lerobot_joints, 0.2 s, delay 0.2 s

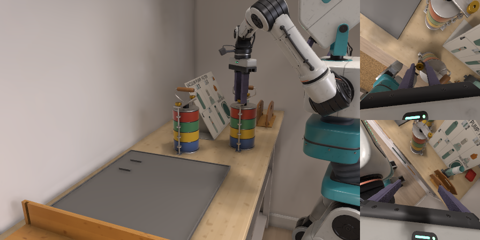R joints 127 76 -46 132 -35 115 26, 198 -265 1198, 34 20 -92, 78 -61 15, 128. L joints 147 17 -126 101 -38 75 113, 392 79 1090, 0 1 -100, 82 -57 0, 33. Torso joints 344. Base. Camera -53 1204 1376, 53 -80 -30, -84 -55 -2
{"right_j1.pos": 126.7, "right_j2.pos": 76.1, "right_j3.pos": -46.0, "right_j4.pos": 132.0, "right_j5.pos": -35.1, "right_j6.pos": 115.2, "right_j7.pos": 26.1, "right_grip.pos": 100, "left_j1.pos": 146.7, "left_j2.pos": 17.5, "left_j3.pos": -126.0, "left_j4.pos": 100.9, "left_j5.pos": -38.0, "left_j6.pos": 74.9, "left_j7.pos": 112.6, "left_grip.pos": 26, "t1.pos": 344.3, "forward.pos": 0.0, "left.pos": 0.0, "turn_left.pos": 0.0}

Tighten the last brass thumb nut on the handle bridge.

{"right_j1.pos": 126.6, "right_j2.pos": 76.2, "right_j3.pos": -46.0, "right_j4.pos": 132.2, "right_j5.pos": -35.1, "right_j6.pos": 115.1, "right_j7.pos": 26.0, "right_grip.pos": 100, "left_j1.pos": 146.4, "left_j2.pos": 17.8, "left_j3.pos": -125.7, "left_j4.pos": 100.9, "left_j5.pos": -38.3, "left_j6.pos": 74.9, "left_j7.pos": 128.0, "left_grip.pos": 26, "t1.pos": 344.9, "forward.pos": 0.0, "left.pos": 0.0, "turn_left.pos": 0.0}
